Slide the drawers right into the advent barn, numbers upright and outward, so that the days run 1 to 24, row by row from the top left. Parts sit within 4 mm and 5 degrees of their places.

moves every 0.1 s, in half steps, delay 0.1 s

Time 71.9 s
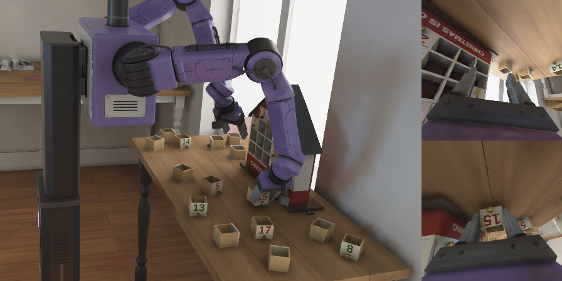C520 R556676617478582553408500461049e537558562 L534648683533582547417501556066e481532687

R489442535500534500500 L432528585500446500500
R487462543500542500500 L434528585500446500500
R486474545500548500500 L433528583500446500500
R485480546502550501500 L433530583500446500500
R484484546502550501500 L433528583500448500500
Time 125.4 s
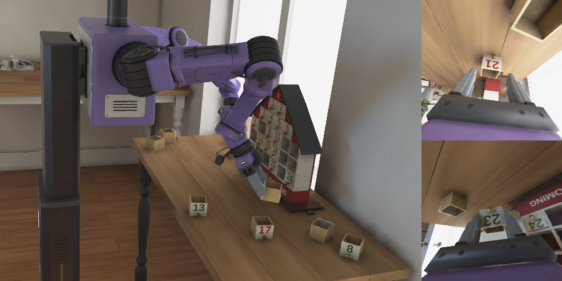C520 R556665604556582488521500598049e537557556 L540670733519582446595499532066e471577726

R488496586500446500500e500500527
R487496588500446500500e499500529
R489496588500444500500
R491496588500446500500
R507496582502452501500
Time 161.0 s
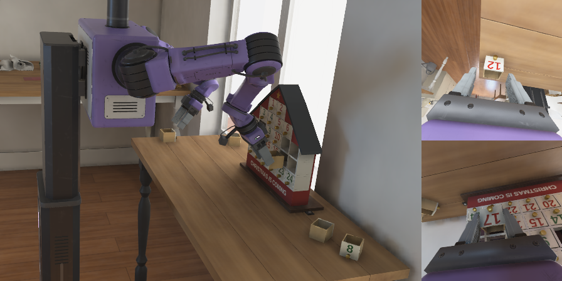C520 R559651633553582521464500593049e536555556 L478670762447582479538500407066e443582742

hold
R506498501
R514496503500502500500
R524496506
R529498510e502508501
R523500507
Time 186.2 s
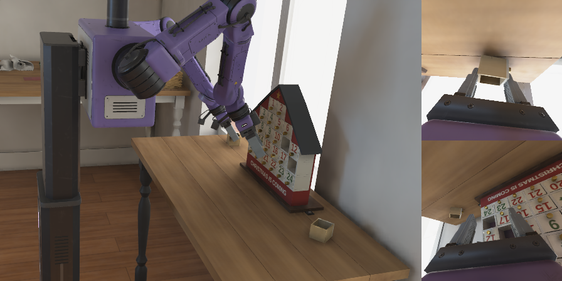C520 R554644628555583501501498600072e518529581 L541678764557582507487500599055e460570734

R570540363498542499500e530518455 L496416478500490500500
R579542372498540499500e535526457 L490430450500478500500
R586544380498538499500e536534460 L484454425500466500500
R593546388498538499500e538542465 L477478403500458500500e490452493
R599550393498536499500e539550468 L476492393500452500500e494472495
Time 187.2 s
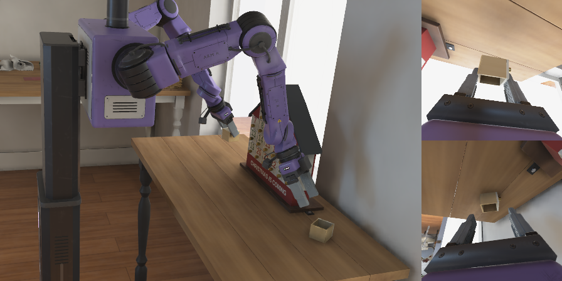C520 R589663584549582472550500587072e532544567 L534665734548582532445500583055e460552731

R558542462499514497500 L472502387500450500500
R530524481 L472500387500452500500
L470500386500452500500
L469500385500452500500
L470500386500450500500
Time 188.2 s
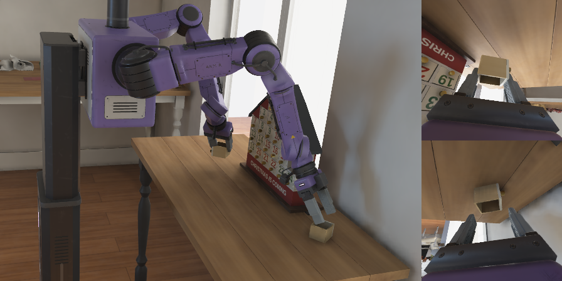C520 R599670577548582467557500582072e535555566 L524665690518582555405500531055e484555706

L483568435500474500500
L491576464498486499500
L495568484498494499500
L498544495
R500498500 L498524499
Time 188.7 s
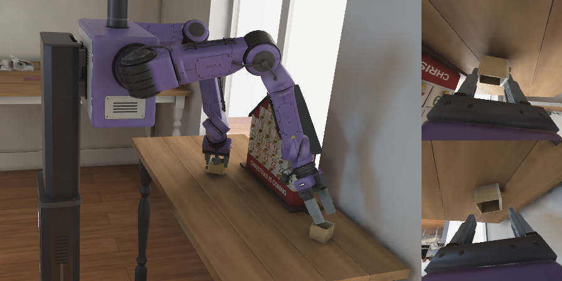C520 R599670577548582468557500582072e535555566 L521677679509582557401500516055e491567696

hold
hold
hold
hold
L500502500498500499515
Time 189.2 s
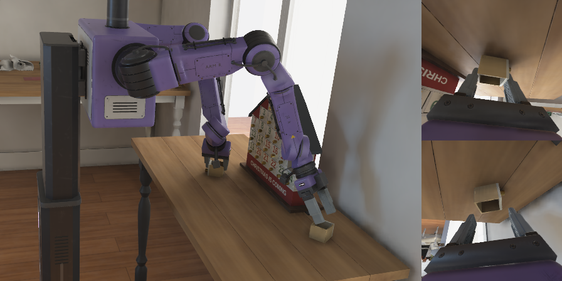C520 R599670577548582468557499582072e535555566 L521679679509582557401500516055e491569696

L500500500
L500484500
L500464500
L497452501500510500500
L497452501500522500500
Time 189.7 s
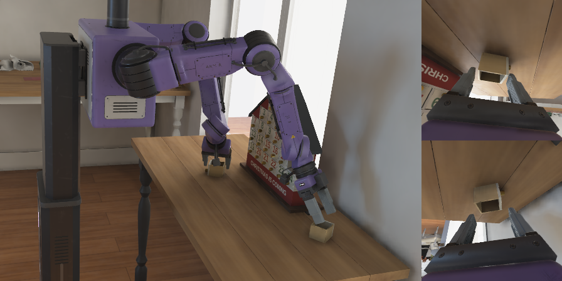C520 R599670577548582468557500582072e535555566 L521676679510582556401501516070e491568696

L495466502500536500500
L494482504502544501496
L494492504502548501500
L494498504500550500500e488480519
L493498501500550500500
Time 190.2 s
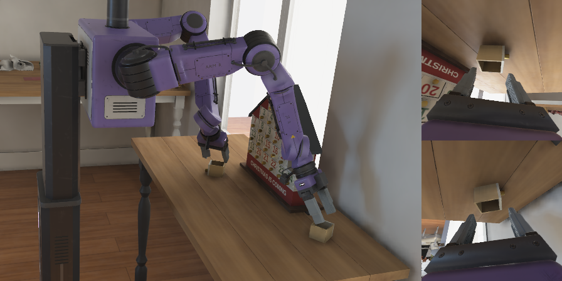C520 R599670577548582467557499582072e535555566 L520671680524582552409500540066e489560699

L492498503500550500500
L492498503500550500500
L492500503500552500500
L491500500500552500500
L489500499500552500500
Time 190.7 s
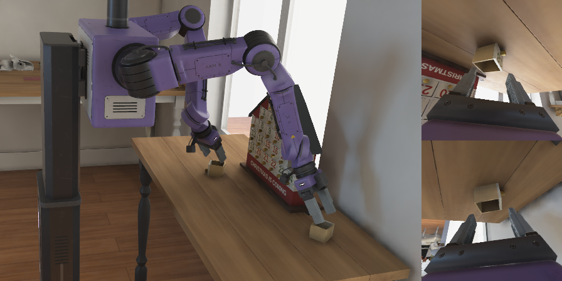C520 R599670577548582468557499582072e535555566 L519671680540582541428501569066e486556702

L489498499500550500500
L489498499500550500500
L489498499500550500500
L489500499500550500500
L487500498500550500500
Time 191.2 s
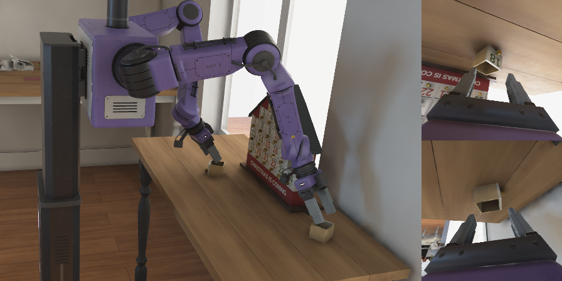C520 R599670577548582468557499582072e535555566 L517670680552582525456501590066e483552705

L487498498500550500500
L487498498500552500500e474490534
L487498498500552500500
L487500500500552500500
L485500499500550500500
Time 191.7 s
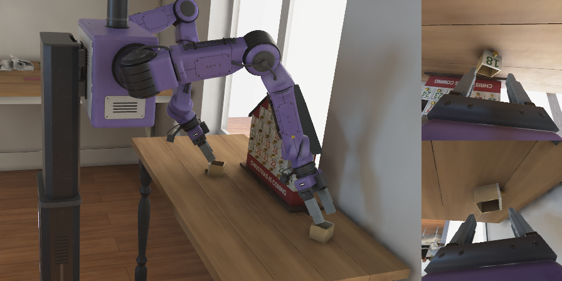C520 R599670577548582468557499582072e535555566 L515670680557582506489501599066e479549711

L485500499500544500500
L487498498500536500500
hold
L496500498500512500500
L498500499
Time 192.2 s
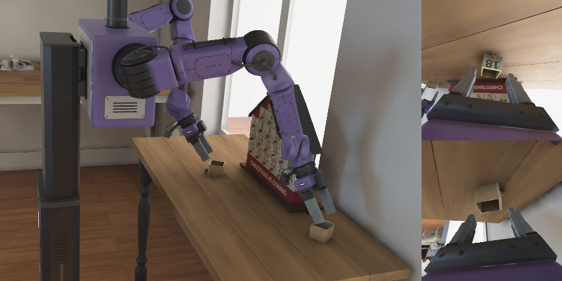C520 R599670577548582468557499582072e535555566 L512670679557582491514500599066e474548716

hold
hold
R485496499500492500494 L507528499
R470490498500482500500 L514554498
R451482495500470500500e489452478 L518566496
R436478494500460500500e484444465 L517560497
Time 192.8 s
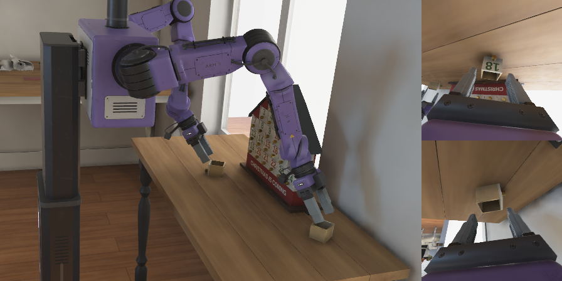C520 R597669577549582469554499584066e535554566 L513673679557582491516500599066e475551717

R423474492499454502500e482442451 L511540496
R417474491499452502500e482446439 L505522498502500501460
R414472492501450503500e480456420 L501508498502500501460
R414474492502450501500e480470393 L500502500500500500460
R413474494502450501500e475486368 L500502500500500500490
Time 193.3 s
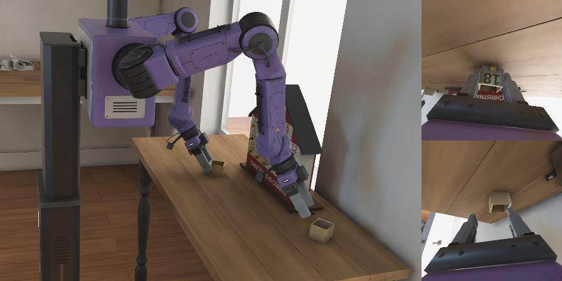C520 R583664576555582484527500596066e532543557 L516681679557582491516500599049e479558715

R415474495500450500500e470494366 L500500500500500500490
R416472498500450500500e461502366 L500482500500500500490
R414472497500450500500e453500380 L501458498
R414472497500450500500 L504428488500498496500
R412472496500452500500e443492406 L510412471500496491500
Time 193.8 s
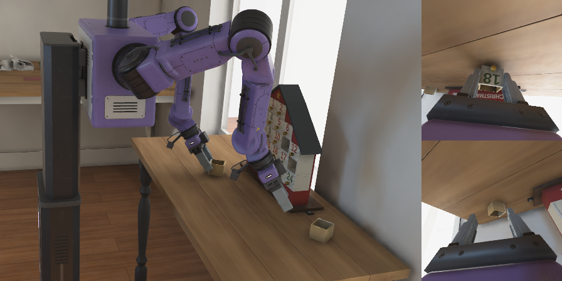C520 R566659574557582504493500600066e526541531 L516679679557582491516500599049e478557716

R423476497500456500500e442496415 L525418437498490481500
R437480497500464500500e447504424 L543436403497486471500e539496441
R461488498 L557456379497480462500e562530417
R480496499502488501500 L563466368498476459500e572550398
L564470364498472461500
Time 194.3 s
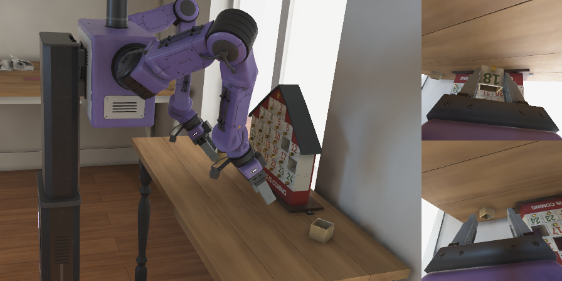C520 R552654573554582519466500594066e515541515 L521665667567574495509499600049e481550707

L564472366499468466500
L564472366498464481500
L564474369498462499500
L565474372496464516500e518532424
L572476377494468530500e512532446
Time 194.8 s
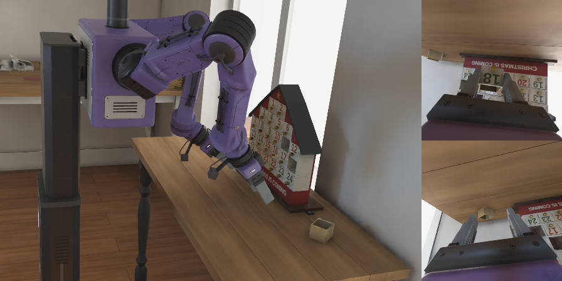C520 R551654573553582521464500593066e514541514 L535659641580559511487500599049e492559684

L581472389490472537500e509536455
L595468405486476540500e507534461
L608466438486482536500e506536471
L611468471487486529500
L591476497491492518500
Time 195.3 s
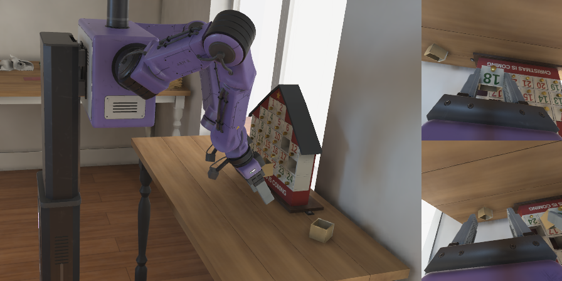C520 R551654573553582521464500593066e514541514 L551654620561576522467499595049e494566674

L564486510
L535494511
hold
hold
hold
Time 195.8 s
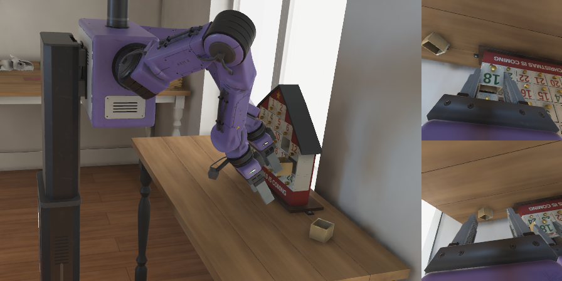C520 R551654573553582521464500593066e514541514 L564651620554582521464500593049e495569673

hold
L505498503
L512498504
L521498506
L525498508
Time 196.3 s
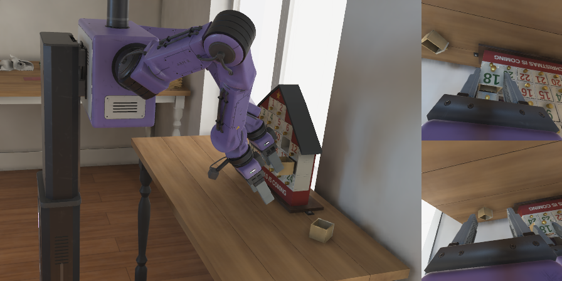C520 R551654573553582521464499593066e514541514 L565651620554582521464500593049e495569673

L522500509
hold
L505500503
hold
hold
L513498505
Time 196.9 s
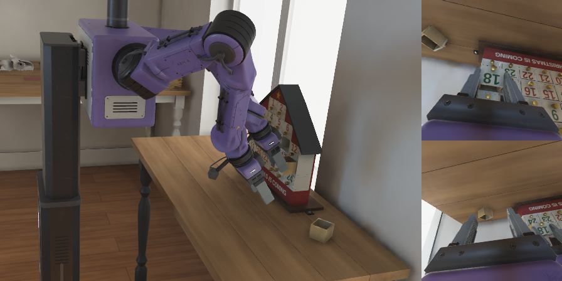C520 R551654573553582521464499593066e514541514 L568651621554582521464500593049e495570672

L524498510
L534500513
L532500512
L524500510
L517500506500500500514
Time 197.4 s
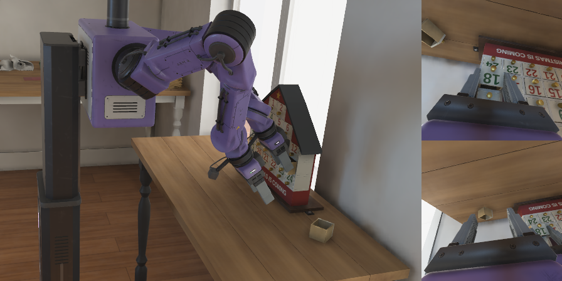C520 R551654573553582521464499593066e514541514 L573651623554582521464500593049e495572672

hold
hold
hold
L496498500
L471498490
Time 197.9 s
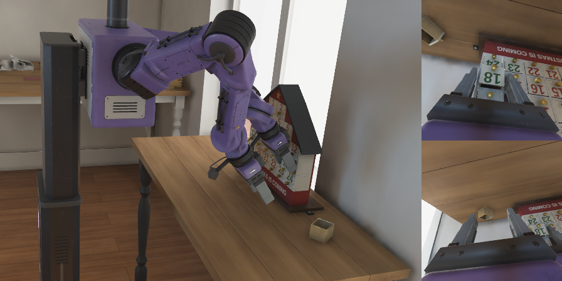C520 R551654573553582521464499593066e514541514 L575651624554582521464500593063e495573671

L446498484
L438500502
L450500528
L491500545
L527500543
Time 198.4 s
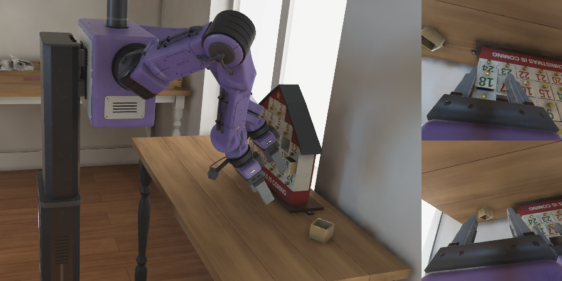C520 R551654573553582521464499593066e514541514 L566651624554582521464500593063e495569675

L546500533
L545500523
L530500511
L515500505
hold
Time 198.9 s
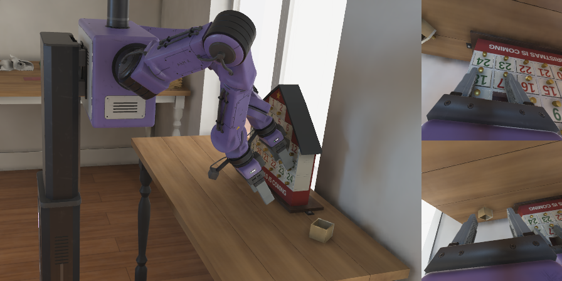C520 R551654573553582521464499593066e514541514 L573651630554582521464500593063e495570677

hold
hold
hold
R514506503500508500506 L485500495500500500503
R531514505498520499500 L467500490
R555524508498532499500 L446500495501500498500
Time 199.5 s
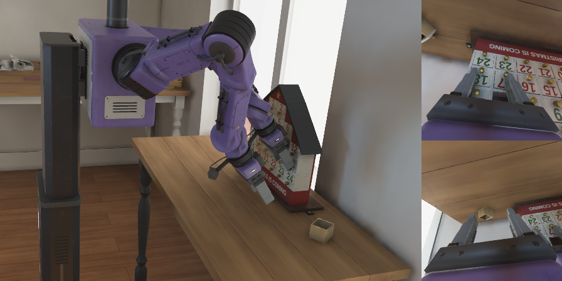C520 R552655573554582521465499594072e514541514 L573651630554582521464500593063e495570677

R571530509498542499500e557534551 L434500511503500495500e494476533
R581534512500548500500e560534567 L426500543504500488500
R585534514500552500500 L422502575506500483500
R587534515500554500500 L420502601508500479500
R587532515500554500500 L417500610509498478500
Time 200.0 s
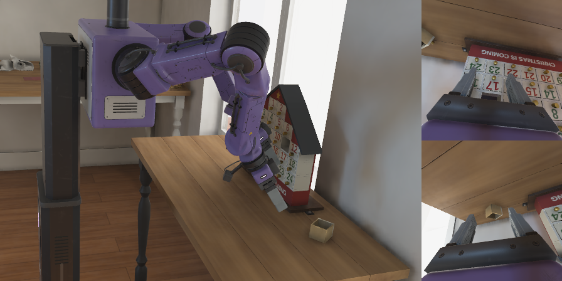C520 R565660575557582505491500600072e525547524 L561651634558578522464500593066e493565685

R588530513500552500500 L415500614510498476500
R587528510501552498500 L416500612510498476500
R588526509501552498500 L415500614510500476500e469466561
R589524507500552500500 L415500614509500478500
R589520505500552500500 L415502614507500481500
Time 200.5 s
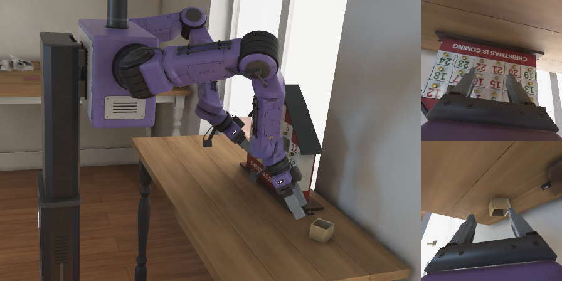C520 R582667577555582484527501596072e533553540 L545651655570567527464500593066e488556698

R584518502500550500500 L413504613
R564512499501538498500 L412504612500498500500
R539508498501526498500 L410506611496498512500e427470591
R519502498 L408508610493498519500
R507500499 L408510610491500522500
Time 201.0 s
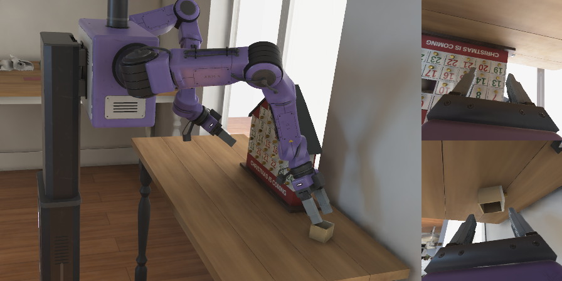C520 R597670577548582468555501584072e537561553 L528651678573562528464500593066e479550711

L406510609490500524500
L407510608492500525500
L407510608491498527500e365464571
L409510604492498525500
L420508592491498522500
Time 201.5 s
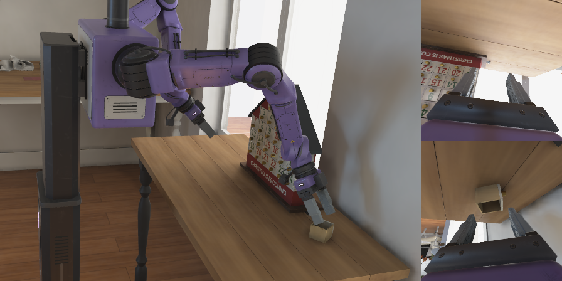C520 R598670577547582467557500582072e537561553 L510653699563574524464500593066e456543729

L433508574494500517500
L458504548495500511500
hold
hold
hold
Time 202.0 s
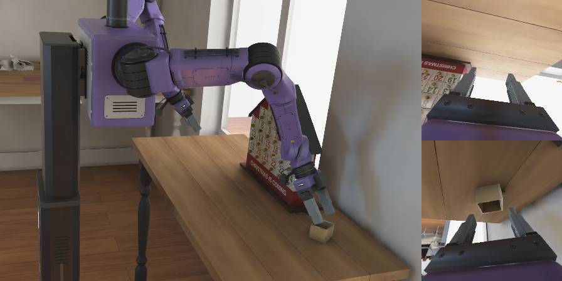C520 R598670577548582467557500582072e537561553 L498654713555581520464501593066e439538734

hold
hold
R500520500
R502542501e504534509
R502554501502500501500e505542512
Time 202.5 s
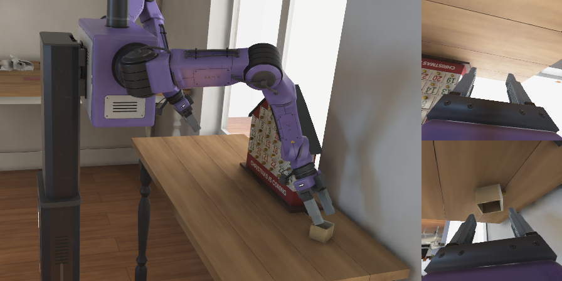C520 R598671577548582467557500582072e537561554 L498654713554582520464501593066e438538734

R502550501e504540509
R500532500
R500518500500500500500
hold
hold
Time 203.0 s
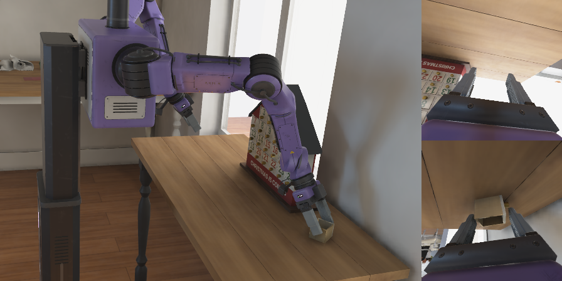C520 R598679577547582467557500582072e538568555 L498654713554582520464500593066e438538734

R500500500
R500500500500500500460
R500500500500500500460
R500498500500500500460
R498504499500500500460
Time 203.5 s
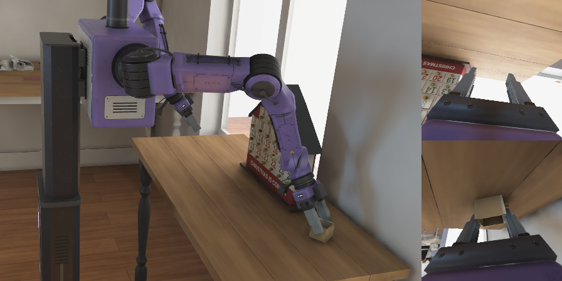C520 R598679577547582467557500582055e538568556 L498654713554582520464500593066e438538734

R501500498500500500490
R501484498500500500490
R498464499500500500490
R496448503500496500500
R491446509500490500500
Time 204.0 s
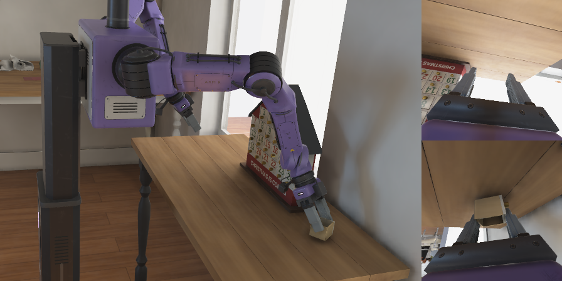C520 R598676577547582468557500582055e538567555 L498655713554582520464500593066e438538734

R483460520500478500500e493462478
R475478532500466500500e495474479
R468492540500456500500e495480479
R464498544500450500500e496486482
R461500545500450500500e496488482
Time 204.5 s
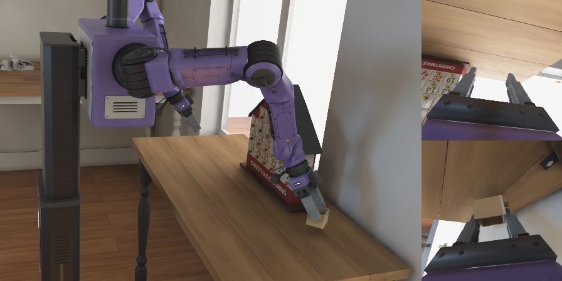C520 R595670582553582477540500592055e537560551 L498655713554582520464500593066e438538734

R459500546500450500500
R459500546500448500500
R459500546500448500500
R459502546500448500500
R459502546500450500500
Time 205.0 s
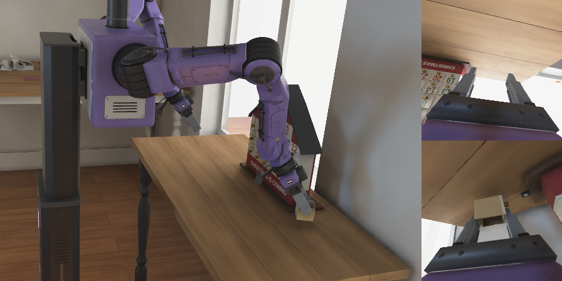C520 R587670591557582496507500600055e536557548 L498654713554582520464500593066e438538734

R457500545500448500500
R457500545502448501500
R456500543502448501500
R456502543500450500500
R453502544500450500500
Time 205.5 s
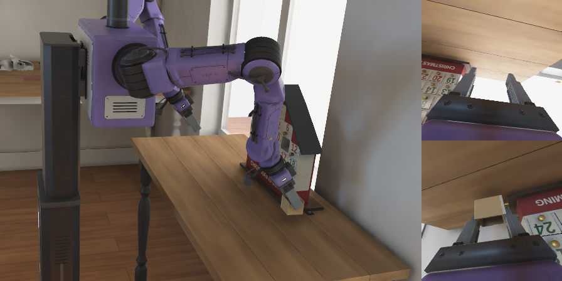C520 R578670600555582516472500596055e535557544 L498655713554582520464500593066e438538734

R453500544500450500500
R451500543499448502500
R451500540500448500500
R449502539500448500500e497510479
R449502539502450501500e497518474
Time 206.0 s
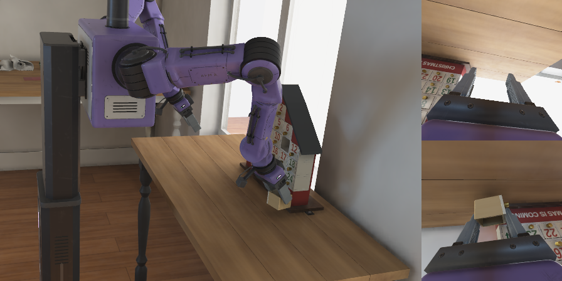C520 R569670608547582533441501581055e535557542 L498655713554582520464500593066e438538734

R450502537502450501500e497520474
R448500536502448501500e497516479
R447500534500448500500e497514479
R443500532500448500500e498512486
R442502526500450500500e499508493
